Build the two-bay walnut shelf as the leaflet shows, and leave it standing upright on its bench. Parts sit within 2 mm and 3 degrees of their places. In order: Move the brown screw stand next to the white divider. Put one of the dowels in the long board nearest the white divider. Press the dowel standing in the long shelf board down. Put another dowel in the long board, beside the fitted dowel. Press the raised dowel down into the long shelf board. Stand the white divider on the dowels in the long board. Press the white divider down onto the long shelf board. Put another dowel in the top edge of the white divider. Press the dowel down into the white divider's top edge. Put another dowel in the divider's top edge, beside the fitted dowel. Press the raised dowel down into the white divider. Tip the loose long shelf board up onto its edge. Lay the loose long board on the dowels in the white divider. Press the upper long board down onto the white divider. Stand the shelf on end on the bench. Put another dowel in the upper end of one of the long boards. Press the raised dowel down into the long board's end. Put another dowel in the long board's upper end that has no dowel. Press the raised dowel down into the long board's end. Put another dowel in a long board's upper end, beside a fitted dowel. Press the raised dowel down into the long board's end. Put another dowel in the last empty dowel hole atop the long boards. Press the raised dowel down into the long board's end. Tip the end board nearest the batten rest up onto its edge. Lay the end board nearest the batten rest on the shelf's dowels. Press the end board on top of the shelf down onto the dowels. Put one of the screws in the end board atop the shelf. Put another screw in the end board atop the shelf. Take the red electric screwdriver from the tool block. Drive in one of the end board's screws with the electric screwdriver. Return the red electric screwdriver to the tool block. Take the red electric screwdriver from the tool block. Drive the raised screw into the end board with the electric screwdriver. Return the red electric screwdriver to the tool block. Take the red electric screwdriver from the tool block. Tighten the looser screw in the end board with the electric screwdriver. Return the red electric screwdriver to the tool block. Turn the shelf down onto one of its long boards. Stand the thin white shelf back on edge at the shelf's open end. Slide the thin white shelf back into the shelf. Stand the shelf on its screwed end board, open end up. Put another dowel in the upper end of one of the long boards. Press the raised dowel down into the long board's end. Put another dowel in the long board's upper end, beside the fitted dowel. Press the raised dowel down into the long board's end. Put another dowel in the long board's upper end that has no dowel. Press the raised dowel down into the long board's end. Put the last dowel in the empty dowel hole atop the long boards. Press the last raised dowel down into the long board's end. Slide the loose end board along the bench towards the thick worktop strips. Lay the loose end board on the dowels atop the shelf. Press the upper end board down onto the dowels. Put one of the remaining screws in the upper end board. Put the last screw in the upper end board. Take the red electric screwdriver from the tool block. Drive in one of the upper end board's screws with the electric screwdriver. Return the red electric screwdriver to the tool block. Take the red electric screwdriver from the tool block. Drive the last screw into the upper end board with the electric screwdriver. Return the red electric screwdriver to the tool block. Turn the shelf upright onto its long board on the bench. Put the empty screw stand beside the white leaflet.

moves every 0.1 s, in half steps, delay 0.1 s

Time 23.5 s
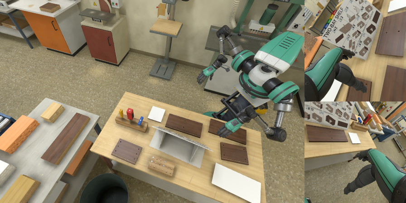C552 R625736488500600500409500459096t515488623i521606624m504606625r487607622l472604602e668676581 L644753378500600499591500542096t515512623i521394624m504394625r487393622l472396602e735751371

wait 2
B499501499
B499502499
B498503498
B498504497
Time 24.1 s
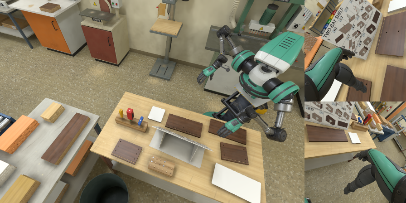C552 R626736488500600500409500460096t515488623i521606624m504606625r487607622l472604602e669676581 L644753378500600499591500541096t515512623i521394624m504394625r487393622l472396602e735751371

B497505496
B496505496
B496506496
B496507495
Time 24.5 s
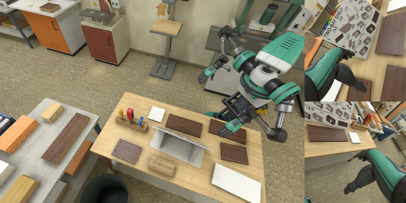C552 R628736488500600500408500461096t515488623i521606624m504606625r487607622l472604602e672676580 L645753378500600499591500540096t515512623i521394624m504394625r487393622l472396602e736751369

B495507495
B494507494
B494508494
B494509494
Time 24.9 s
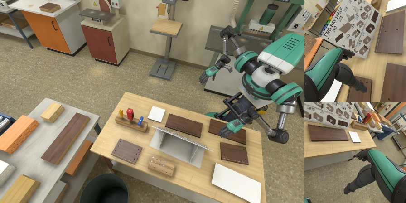C552 R632736488500600499407500462096t515488623i521606624m504606625r487607622l472604602e677676579 L647753378500600499592500539096t515512623i521394624m504394625r487393622l472396602e738751367

B494509494
B494509493
L500500500 B494509493
B494509493
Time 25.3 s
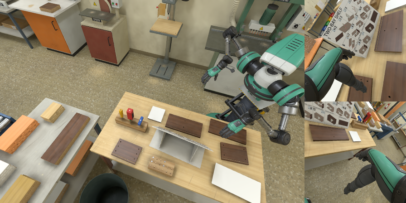C552 R636736487500600500407500464096t515488623i521606624m504606625r487607622l472604602e683676578 L648753377500600499593500537096t515512623i521394624m504394625r487393622l472396602e739751365

B494509494
B495509494
B495509494
B495508494
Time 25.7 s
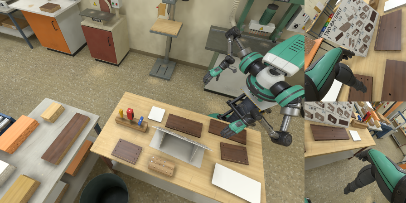C552 R639736487500600500406500466096t515488623i521606624m504606625r487607622l472604602e688676577 L650753376500600499594500535096t515512623i521394624m504394625r487393622l472396602e741751363

B495507495
B495506495
B496506496
B497505496
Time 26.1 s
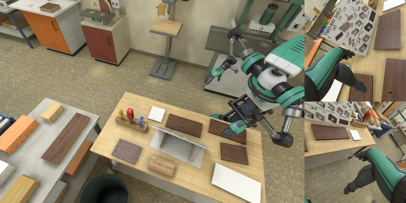C552 R642736486500600500406500467096t515488623i521606624m504606625r487607622l472604602e693676576 L652753376500600499594500534096t515512623i521394624m504394625r487393622l472396602e742751361

B497504497
B497503497
B498503498
hold
